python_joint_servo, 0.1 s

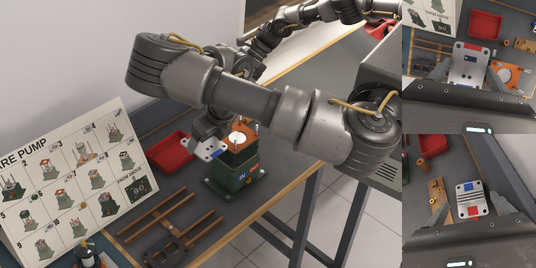R joints 68 30 -106 45 -24 39 -130, 671 -253 67, 22 68 -70, 95 -31 0, 94. L joints 103 22 -119 127 -65 -27 3, 480 163 224, 37 -5 -93, -15 -99 -1, 82. Torso joints 850. Camera -101 934 1128, 45 -59 -67, -79 -61 0
right.servo_j([1.191, 0.526, -1.859, 0.777, -0.421, 0.684, -2.271])
right.gripper.move(0.094)
left.servo_j([1.792, 0.387, -2.081, 2.221, -1.135, -0.468, 0.048])
left.gripper.move(0.082)
torso.move(0.850)

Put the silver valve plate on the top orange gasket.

right.servo_j([1.191, 0.526, -1.859, 0.778, -0.421, 0.683, -2.271])
left.servo_j([1.803, 0.442, -2.009, 2.248, -1.030, -0.392, -0.412])
left.gripper.move(0.076)
